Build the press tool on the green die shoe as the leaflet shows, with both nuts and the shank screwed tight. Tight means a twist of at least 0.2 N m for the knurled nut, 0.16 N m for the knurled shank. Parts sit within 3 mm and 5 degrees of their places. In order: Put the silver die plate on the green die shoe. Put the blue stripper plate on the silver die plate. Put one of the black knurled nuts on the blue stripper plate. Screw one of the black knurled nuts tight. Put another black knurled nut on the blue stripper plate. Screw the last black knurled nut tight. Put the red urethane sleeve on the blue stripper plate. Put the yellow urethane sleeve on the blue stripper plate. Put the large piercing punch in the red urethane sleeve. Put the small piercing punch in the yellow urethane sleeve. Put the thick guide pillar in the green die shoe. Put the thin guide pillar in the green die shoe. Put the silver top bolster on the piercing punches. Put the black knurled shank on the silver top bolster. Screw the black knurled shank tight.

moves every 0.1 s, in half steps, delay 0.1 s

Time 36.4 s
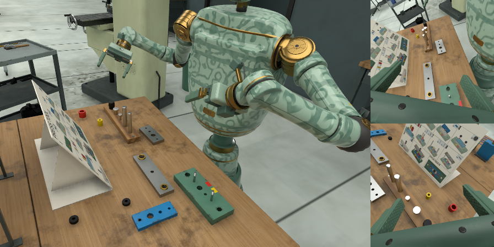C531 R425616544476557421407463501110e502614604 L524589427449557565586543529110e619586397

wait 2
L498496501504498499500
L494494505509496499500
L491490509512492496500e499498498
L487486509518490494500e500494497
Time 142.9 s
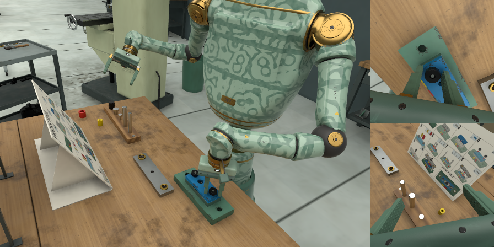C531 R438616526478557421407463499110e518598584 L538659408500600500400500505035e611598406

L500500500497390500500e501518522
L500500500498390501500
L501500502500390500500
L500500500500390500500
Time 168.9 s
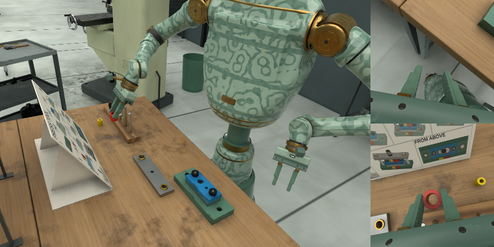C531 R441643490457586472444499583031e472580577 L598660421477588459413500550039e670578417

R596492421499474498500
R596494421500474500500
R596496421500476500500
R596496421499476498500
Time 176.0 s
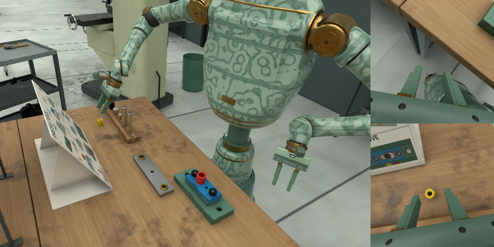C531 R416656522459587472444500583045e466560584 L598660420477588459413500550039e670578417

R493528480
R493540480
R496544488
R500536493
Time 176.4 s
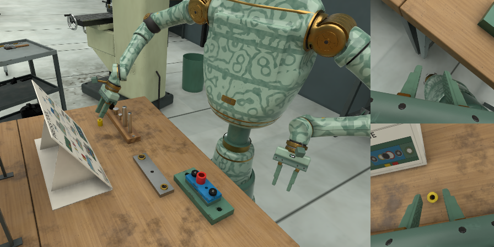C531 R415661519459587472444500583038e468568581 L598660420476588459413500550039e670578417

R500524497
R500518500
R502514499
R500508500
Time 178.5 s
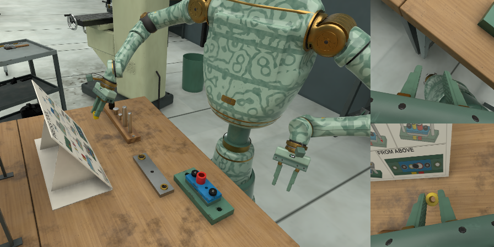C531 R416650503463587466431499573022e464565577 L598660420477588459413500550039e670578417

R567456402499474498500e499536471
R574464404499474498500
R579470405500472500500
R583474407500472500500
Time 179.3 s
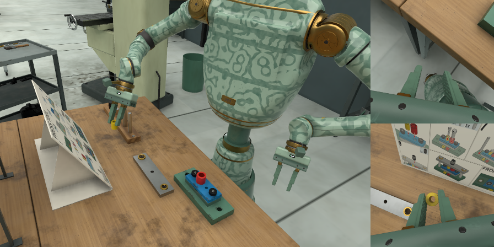C531 R449636461480587455408499540022e463582558 L598660420477588459413500550039e670578417

R596494418500474500500e519548421
R597496419500474500500e523542419
R598498421500474500500e524534418
R599502425500474500500e530530419
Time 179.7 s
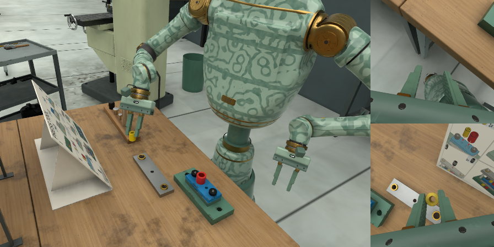C531 R470634443490587451402500520022e467592541 L598660420477588459413500550039e670578417

R603506427499472498500e534528421
R605510431499472498500e538524423
R606514435500474500500e542520425
R607518439500474500500e546516427
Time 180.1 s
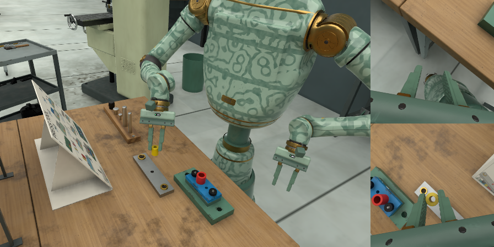C531 R493636426500587450400500499022e474598523 L598660420477588459413500550039e670578417

R609526446500474500500e549514435
R609532453499474498500e554512441
R603536465497474500500e553512454
R592540480497478500500
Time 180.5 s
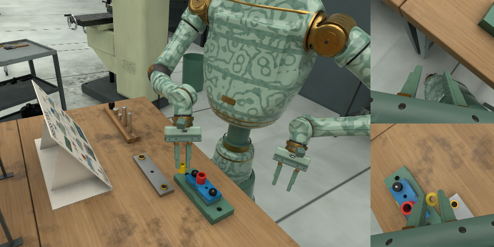C531 R517641414510587452402500480022e485601508 L598660420477588459413500550039e670578417

R570538494500484500500
R547530503500488500500
R526520506499492498500
hold
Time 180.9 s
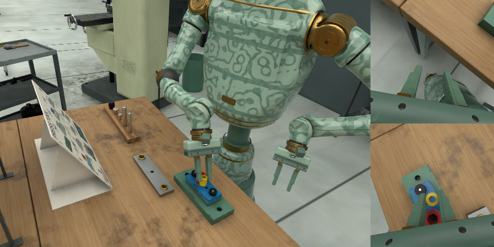C531 R533649411516587453406499466022e493603503 L599660420477588459413500550039e670578417

hold
hold
hold
R507506510
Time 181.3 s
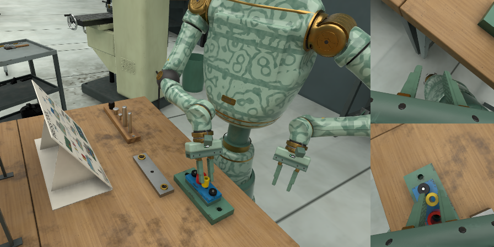C531 R534650411517586453406500465022e493603503 L598660420476588459413500550039e670578417

R513512515
R511516512
R504518505
R498516501
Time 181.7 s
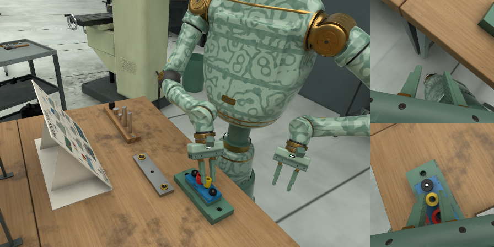C531 R536653413517586453406500465022e494605505 L599660420476588459413500550039e670578417

R500510500
R500506500
hold
hold
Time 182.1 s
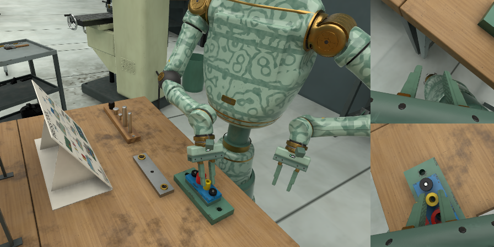C531 R536655413517586453406500465022e495605505 L598660420476588459413500550039e670578417

R498500501502500499513
hold
R500498500500500500500
hold
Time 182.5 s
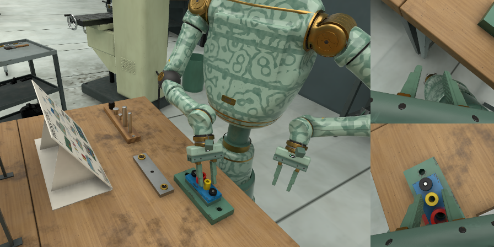C531 R535655413518587453406501465035e494605505 L598660420477588459413500550039e670578417

R501496502
R500478503
R495460506500504500515
R471456531501512502500e481504529
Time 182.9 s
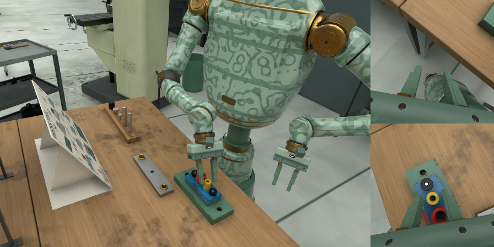C531 R535652414518586453406500466035e494604505 L598660420476588459413500550039e670578417

R446460562504520502500e470508557
R430464583506526501500e461506575
R421468592506528501500e458500582
R418472594507530502500e458492588
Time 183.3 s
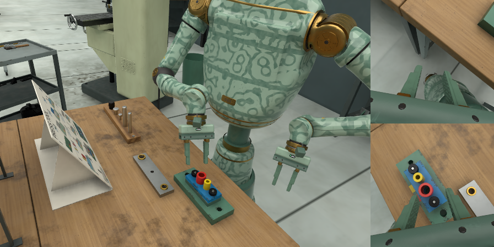C531 R523643428509588453402500481050e488605516 L598660420476588459413500550039e670578417

R419474596508530501500e458484588
R417476597507530500500e457478591
R416478598507530500500e459470594
R414478600507530500500e459458594
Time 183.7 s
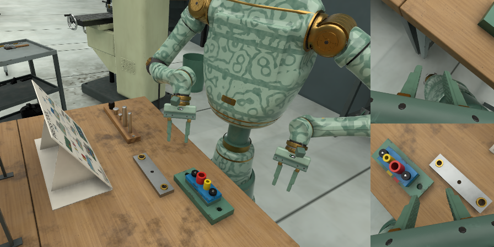C531 R505637449499590456400500503050e478602536 L598660420476588459413500550039e670578417

R416480598507530500500e461444595
R417484600509530499500e462432597
R417486600509530499500
R415488601509530499500
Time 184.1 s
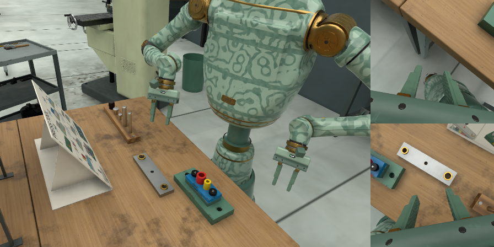C531 R487633471490592462403500525050e470590557 L598660420476588459413500550039e670578417

R415490601506530498500
R417492603506530498500
R417494603506530498500
R417498600506528498500
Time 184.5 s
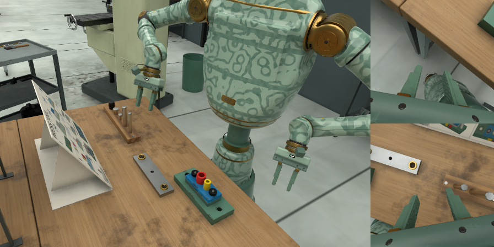C531 R469631493484594469412500547050e463564576 L598660421476588459413500550039e670578417

R417502600508528497500
R417508600506530495500
R419514599505530496500
R420526598505530496500
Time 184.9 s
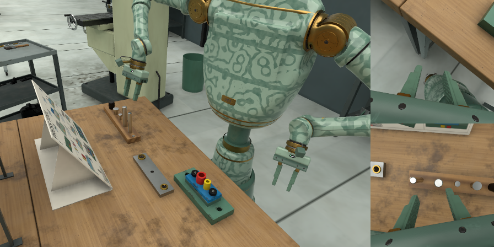C531 R451632515481596477424500565050e460532580 L598660420476588459413500550039e670578417

R425538594505528496500
R437548580505526496500
R450552561503522498500
R469546540503516498500
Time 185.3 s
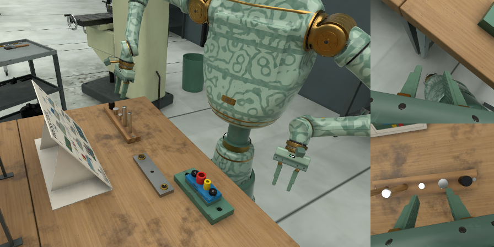C531 R436642533480597484439500579050e460526579 L598660421476588459413500550039e670578417

R485534521503510498500
R496518508
R500506503500502500500
hold
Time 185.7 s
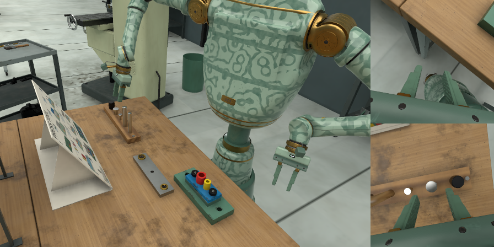C531 R433648538480597487444500583050e460532580 L598660420476588459413500550039e670578417

hold
R494514492500500500493
R489532488
R489542491
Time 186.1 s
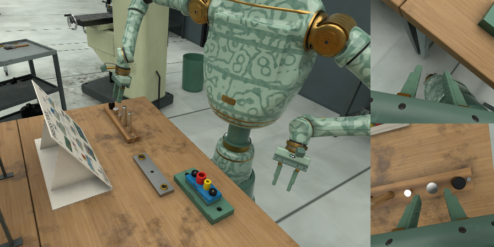C531 R432650537480597487445500583043e460535580 L599660420476588459413500550039e670578417

R492544493
R496536495
R499524498
R500518500
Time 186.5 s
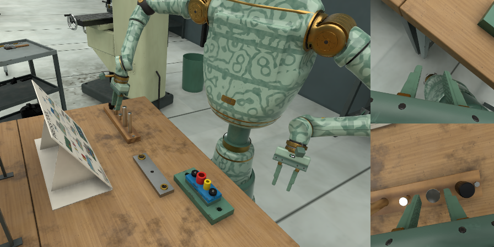C531 R430659536481597487445500583043e462547582 L598660421476588459413500550039e670578417

R500514500
R500508500
hold
hold
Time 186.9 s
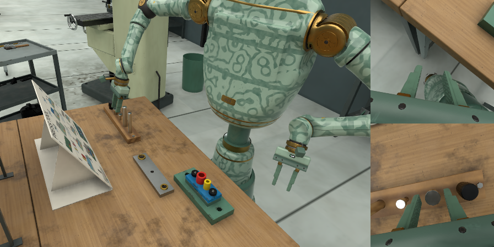C531 R430661536480597487445500583043e462550582 L598660420477588459413500550039e670578417

R500498500500500500475
hold
R500500500
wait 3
R500480500
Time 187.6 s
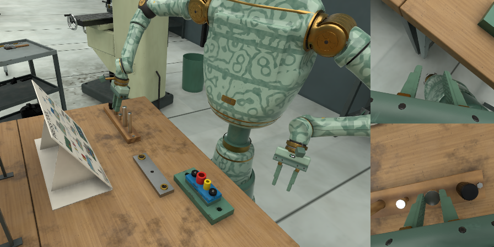C531 R430661536480597487445500583027e462550582 L598660420476588459413500550039e670578417

R501460502
R512448506
R530448510500498500500
R556446499500496500500
